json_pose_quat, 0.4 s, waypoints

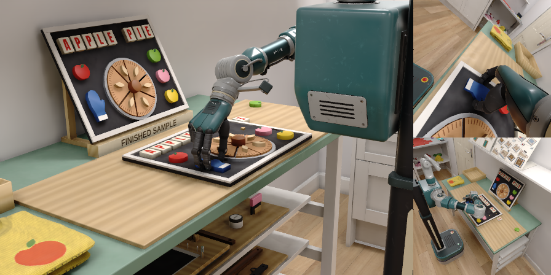R 381 -20 38, 0 4 -100, 2 100 4, 46, tips 16 16 124, 24 77 126, 7 78 126, -9 41 59, -21 40 54. Base. Camera -315 964 480, 56 -77 -30, -81 -58 -2
{"arm": {"position": [0.381, -0.020, 0.038], "rotation": [0.001, 0.010, 1.000, 0.019], "gripper": 0.046, "thumb": [0.016, 0.016, 0.124], "index": [0.024, 0.077, 0.126], "middle": [0.007, 0.078, 0.126], "ring": [-0.009, 0.041, 0.059], "little": [-0.021, 0.040, 0.054]}, "base": [0.000, 0.000, 0.000]}

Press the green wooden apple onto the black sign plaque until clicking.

{"arm": {"position": [0.381, -0.021, 0.078], "gripper": 0.057, "thumb": [0.016, 0.011, 0.124], "index": [0.023, 0.082, 0.126], "middle": [0.007, 0.083, 0.125], "ring": [-0.009, 0.041, 0.064], "little": [-0.021, 0.040, 0.057]}}
